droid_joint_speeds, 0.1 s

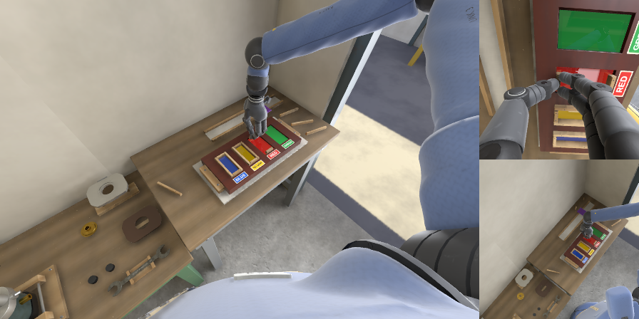R joints 105 36 -126 104 -61 4 -50, 748 -228 74, 1 0 -100, -90 -44 -1, 0, tips 0 -11 176, 15 9 178, -15 8 178. Torso joints 796. Base. Head -13 53. Camera 130 -23 743, 58 -13 -80, -23 -97 0

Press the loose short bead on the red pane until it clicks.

[-0.03, 0.00, 0.00, 0.01, 0.01, -0.03, 0.01, 1.00, 0.000, 0.000, 0.000, 0.000, -0.010, 0.005, 0.000, 0.000, 0.000, 0.000, 0.000, 0.000, 0.00, 0.00, 0.00]
